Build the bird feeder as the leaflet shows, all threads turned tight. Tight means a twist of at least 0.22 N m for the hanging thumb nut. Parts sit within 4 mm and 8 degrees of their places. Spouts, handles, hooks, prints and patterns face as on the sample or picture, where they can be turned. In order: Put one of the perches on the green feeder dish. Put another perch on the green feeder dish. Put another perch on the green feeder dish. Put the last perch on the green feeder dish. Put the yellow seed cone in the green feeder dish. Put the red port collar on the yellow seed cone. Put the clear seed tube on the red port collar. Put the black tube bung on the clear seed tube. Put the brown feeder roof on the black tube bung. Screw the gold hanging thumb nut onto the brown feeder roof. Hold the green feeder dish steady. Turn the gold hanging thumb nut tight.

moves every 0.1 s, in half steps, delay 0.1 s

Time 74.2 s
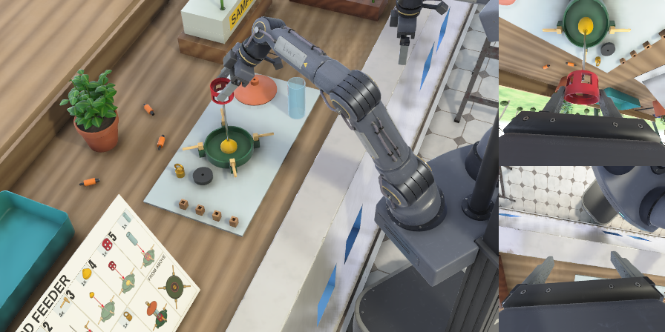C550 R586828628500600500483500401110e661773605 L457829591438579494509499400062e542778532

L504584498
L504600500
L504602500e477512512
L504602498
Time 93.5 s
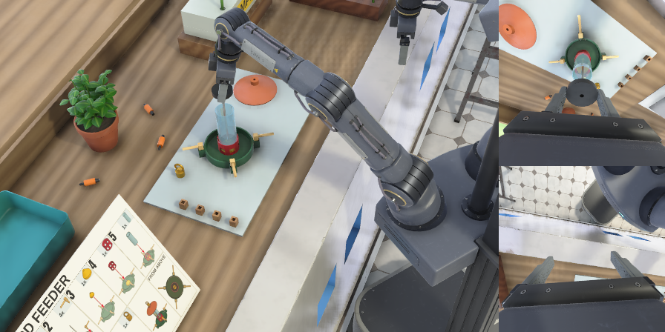C550 R586828628500600500483500401110e661773605 L459828591480598500500500400057e529787540

L502500499
L502504499
L504512498
L504522498
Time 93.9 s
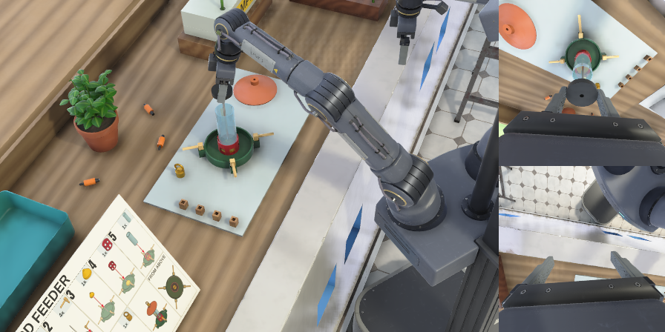C550 R586828628500600500483500401110e661773605 L459830591480598500500500400057e528787540

L504538500
L503552501
L503552501500504500500
L503542501500508500500
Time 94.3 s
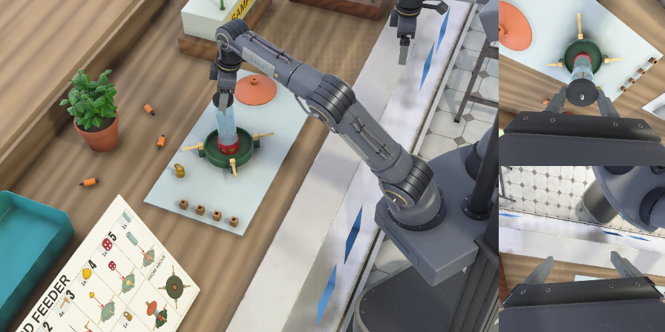C550 R586828628500600500483500401110e661773605 L459838591480598500500500400057e529786539

L504528500500520500500
L504518500500530500500
L503512501500538500500
L503512501500536500500
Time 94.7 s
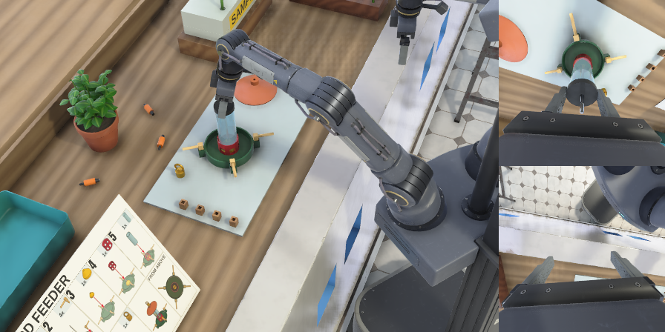C550 R586828628500600500483500401110e661773605 L459844591480598504481500402057e528786536

L504514500500532500500
L503518501500526500500
hold
L503512501499506498500
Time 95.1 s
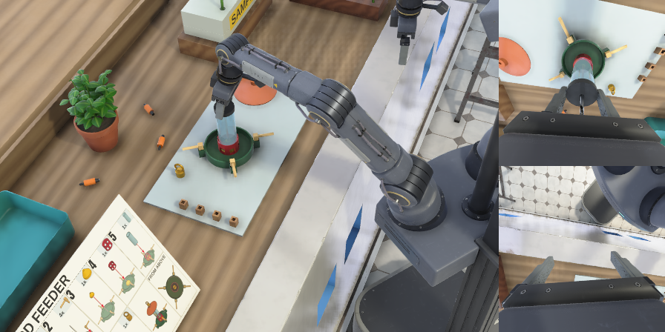C550 R586828628500600500483500401110e661773605 L459845591481598508464500407057e528786535

hold
hold
L502504499
L502500499500500500518
hold
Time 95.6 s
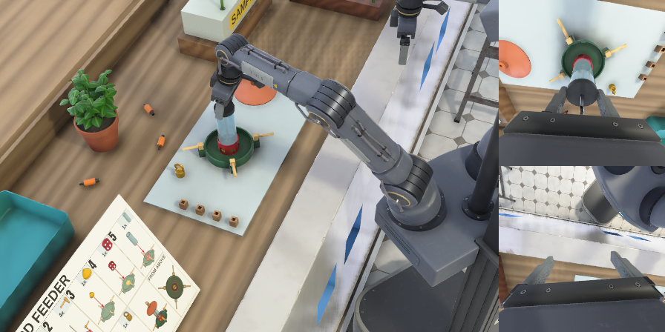C550 R586828628500600500483500401110e661773605 L459846591481598508463500407057e528786535

hold
hold
hold
hold
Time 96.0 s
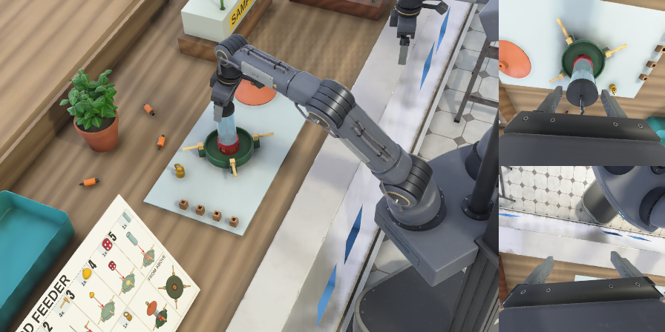C550 R586828628500600500483500401110e661773605 L459846592481598508463500407075e528786535

L504494498
L504482500
L503466501
L497460504
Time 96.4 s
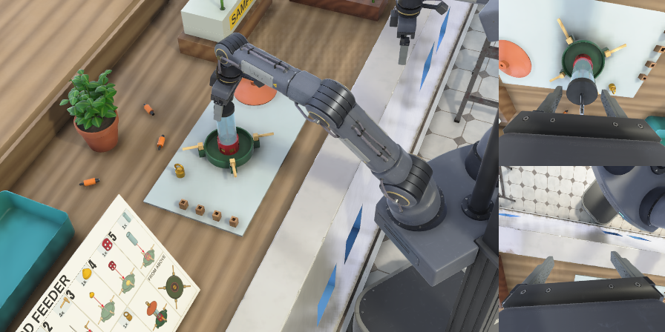C550 R586828628500600500483500401110e661773605 L459843592481598508463500407075e528786535

L490464510
L467478531500498500500
L449492552499496498469
L450512568499494498500
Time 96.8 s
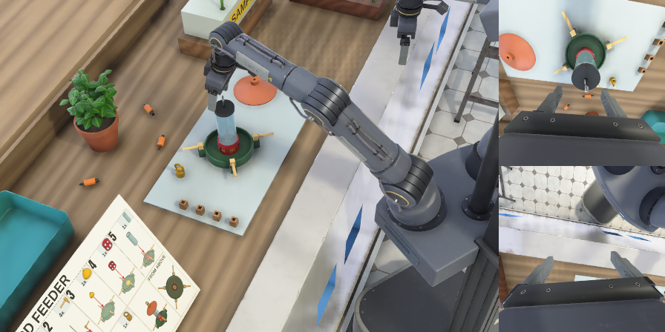C550 R586828627500600500483500401110e661773605 L452838597482598508464501407075e522792544

L467524574498494501500
L497532583498494501500
L522534592500496500500
L540536596500496500500
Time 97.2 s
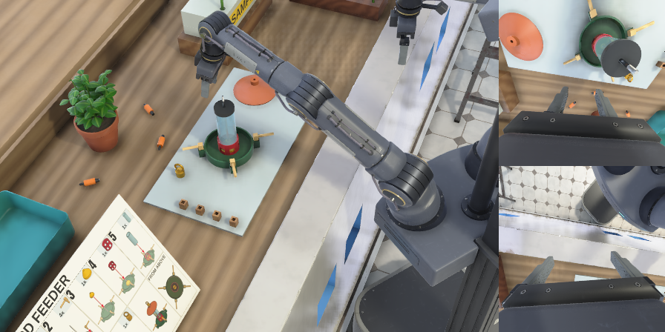C550 R586828628500600500483500401110e661773605 L448843612482598506468500405045e517802557

L553534594500496500500
L565532588500496500500
L574526583500496500500
L579522576500496500500
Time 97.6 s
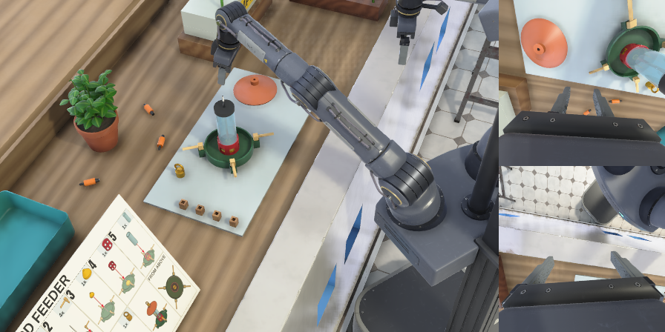C550 R586828628500600500483500401110e661773605 L461851633482598505471500404044e521807571

L583524574502496499500e522502533
L573534570502496499500e518510534
L563548566e515522540
L541568560500498500500
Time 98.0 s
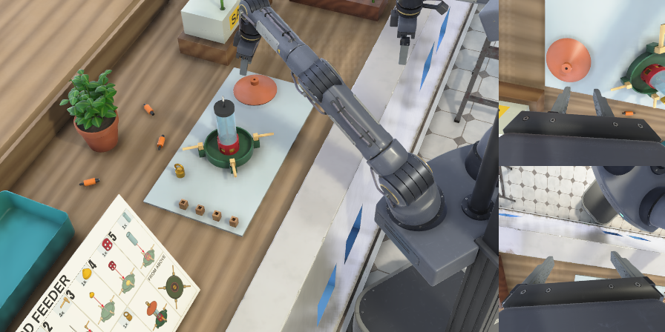C550 R586828628500600500483500401110e661773605 L476859648483598505473500404044e526808578

L521578548500498500500
L507568526
L503548510
L500520500
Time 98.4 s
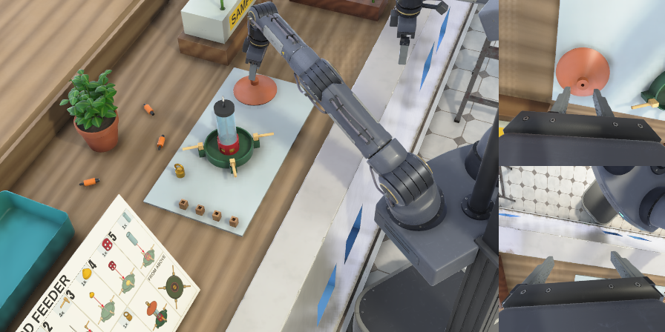C550 R586828628500600500483500401110e661773605 L478872655483598504474500403044e526814584

hold
hold
L503498496
hold
hold
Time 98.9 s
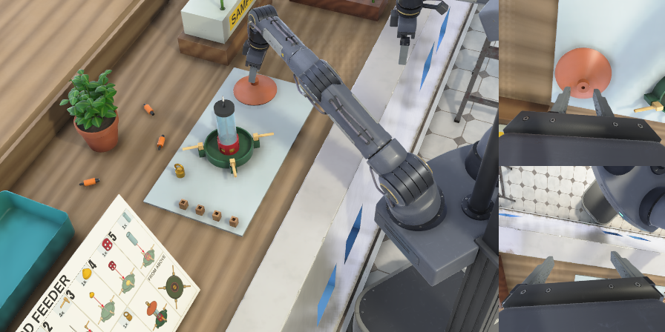C550 R586828628500600500483500401110e661773605 L478873655483598504474500403044e526815584

hold
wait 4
L503512496
L503526496
L501532497500498500500
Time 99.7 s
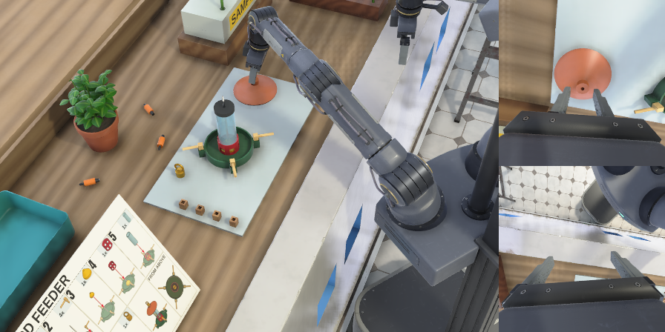C550 R586828628500600500483500401110e661773605 L478876655483598504474500403044e525814583

L502528499
L504516498
L503506496
hold
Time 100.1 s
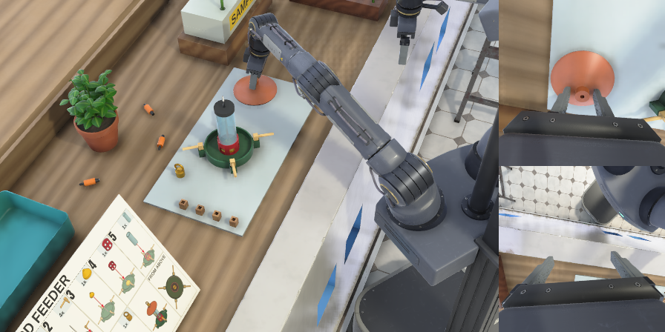C550 R586828628500600500483500401110e661773605 L478880655483598504475500403044e525815583

L502498499500500500477
hold
hold
hold
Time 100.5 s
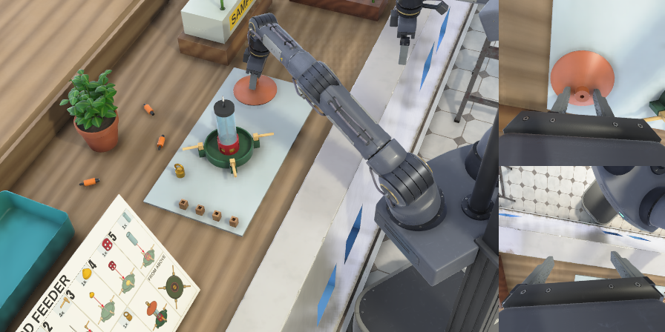C550 R586828628500600500483500401110e661773605 L478880655483598504475500403034e525816583

hold
hold
L501498497
L501484497
L503464496
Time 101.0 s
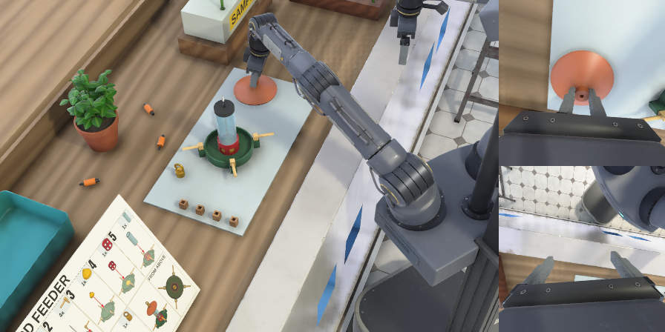C550 R586828628500600500483500401110e661773605 L478880655483598504475500403026e525815583

L505432493
L509406486
L511390478
L514390472
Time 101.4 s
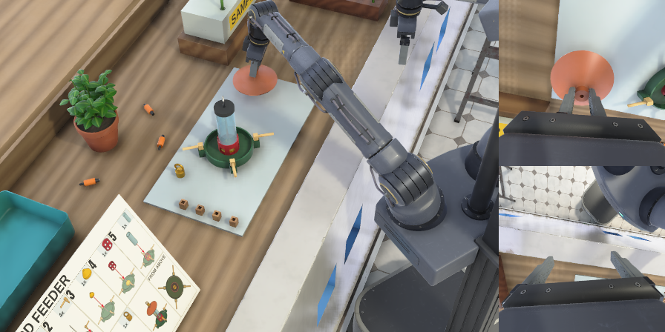C550 R586828628500600500483500401110e661773605 L479862652483598504475500403026e527810581

L515392465
L517394459
L516396453
L516398449
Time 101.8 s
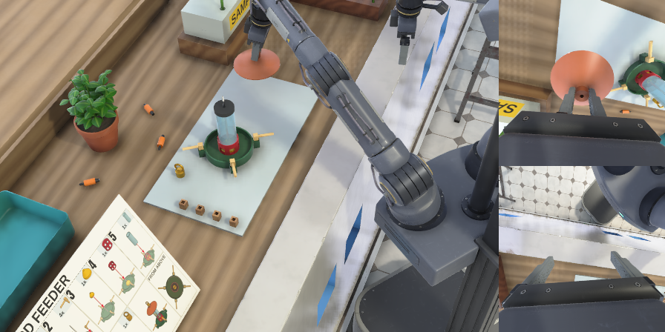C550 R586828628500600500483500401110e661773605 L482843646483598504475500403026e530803578

L512402442
L511406435
L502412427
L495420419
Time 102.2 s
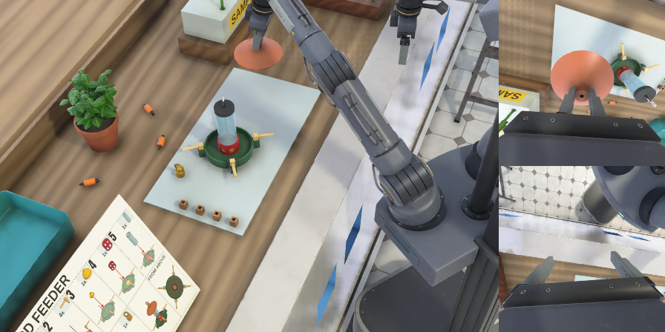C550 R586828628500600500483500401110e661773605 L483820632483598505475500403026e533794569

L480440411
L463456406
L450478407
L439494408e474496443
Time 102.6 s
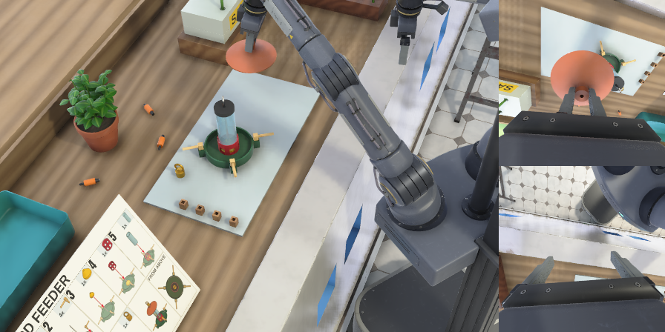C550 R586828628500600500483500401110e661773605 L478811616483598504475500403026e533790561

L434508411e472500447
L433516413e476502451
L444530421e485498451
L458542439
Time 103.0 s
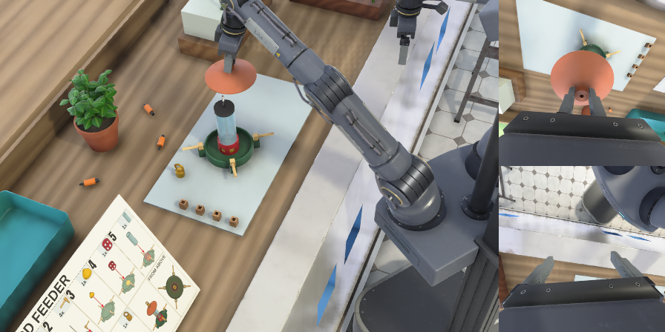C550 R586828628500600500483500401110e661773605 L463815596483599504475500403026e527789547

L477544460
L493536483
L504520498
L504506500
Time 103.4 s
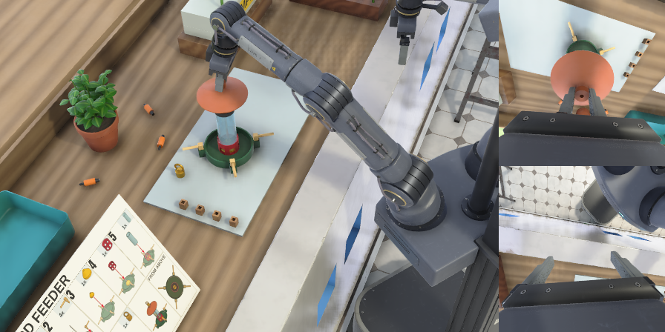C550 R586828628500600500483500401110e661773605 L459823591483598504475500403026e527787541

hold
hold
L503500501
L503504501
L503510501
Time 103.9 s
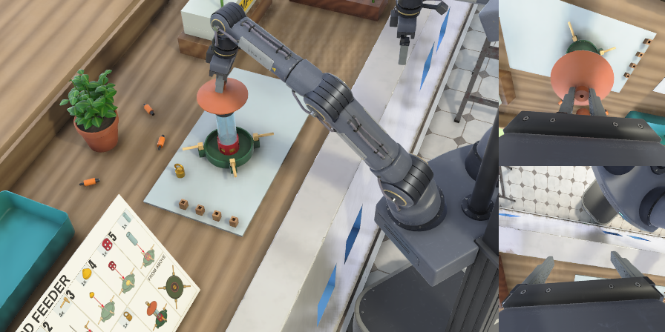C550 R586828628500600500483500401110e661773605 L459823591483598504475500403026e527788541

L504518498
L504526498
L504530498
L504530498
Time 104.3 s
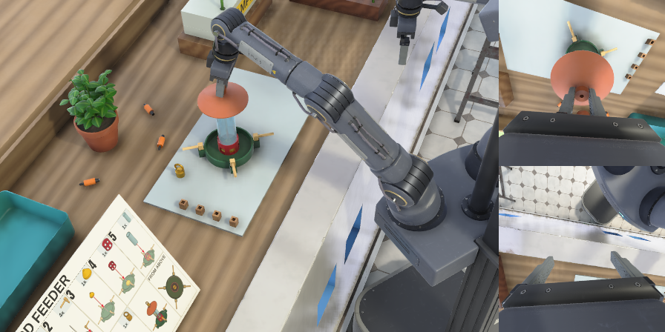C550 R586828628500600500483500401110e661773605 L459829591483598504475500403026e528787539

L504532498
L504530498
L504528500
L503522501
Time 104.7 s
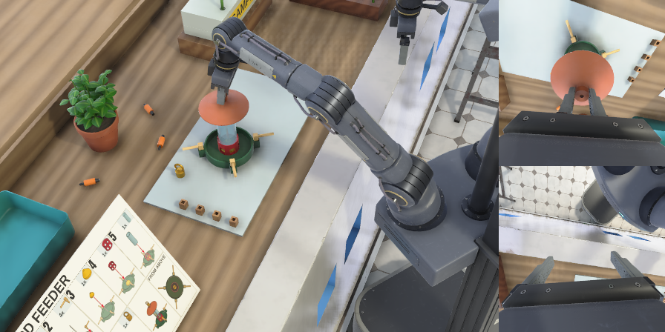C550 R586828628500600500483500401110e661773605 L459835591483598504475500403026e528787538

L504516500
L504508498
hold
hold
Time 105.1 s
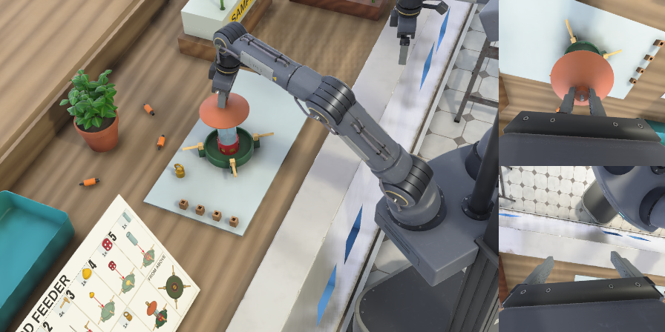C550 R586828628500600500483500401110e661773605 L459838591483598504475500403026e528786537

L502502499
L502498499500500500500
hold
L504498498
hold
L504498498500500500518
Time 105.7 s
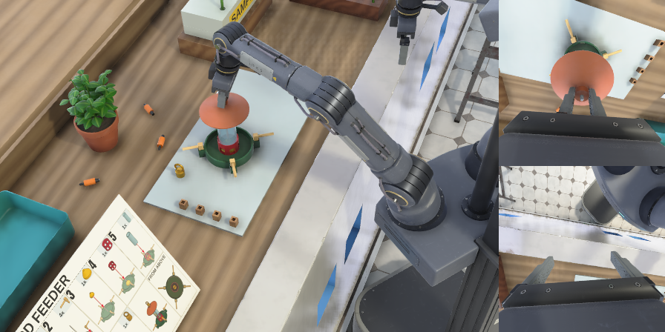C550 R586828628500600500483500401110e661773605 L459838591483598504475500403026e528786537

hold
hold
hold
hold
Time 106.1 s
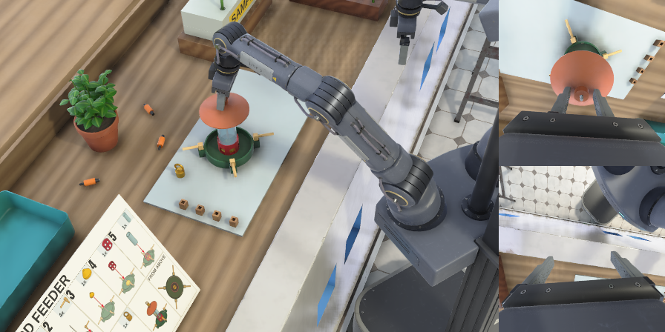C550 R586828628500600500483500401110e661773605 L459838591483598504475500403044e528786537

L503486501
L502474499
L499464498
L492464498
L467478497
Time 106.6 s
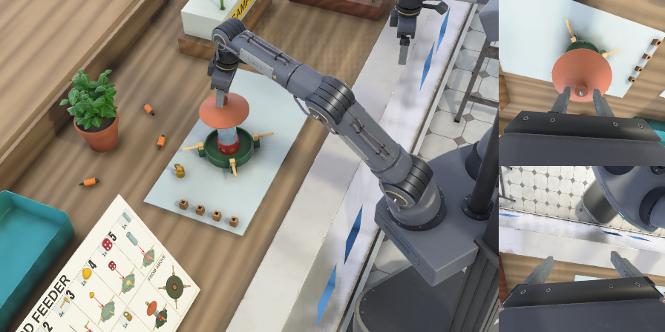C550 R586828628500600500483500401110e661773605 L458832591483598504475500403044e528787539

L439500492
L419522480
L415534464
L423538441
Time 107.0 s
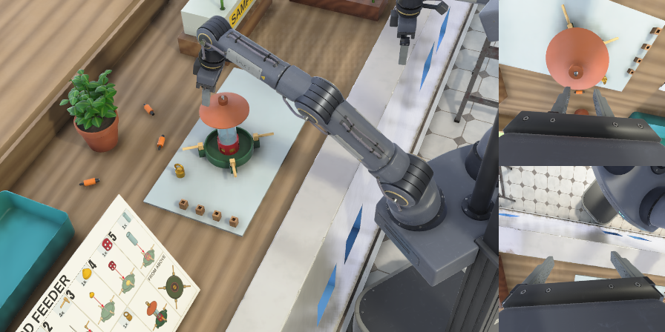C550 R586828628500600500483500401110e661773605 L447833589483599504475500403044e521794545

L435536426
L449546425
L456564435
L464584454
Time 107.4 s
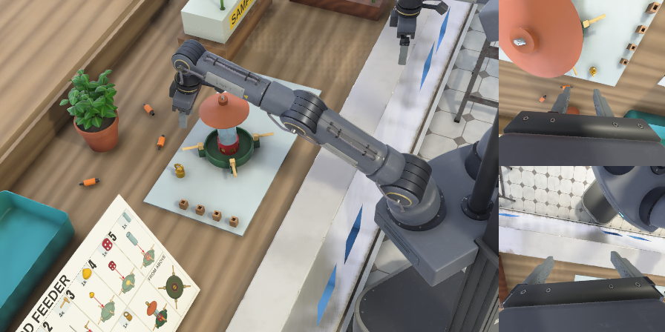C550 R586828627500600500483500401110e661773605 L431843574483599505475500403044e511804541

L470592473
L476596485
L483594493
L492576498
